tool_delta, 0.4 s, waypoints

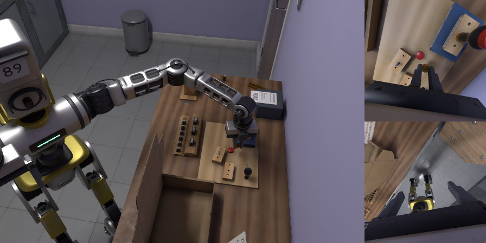R -364 608 349, 0 100 0, -75 0 -66, 110. L 217 990 800, 0 100 0, 100 0 6, 17. Base. Camera 1057, 0 73 68, 100 0 0

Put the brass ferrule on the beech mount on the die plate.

R500500500 L485433491501500468484 B500500500
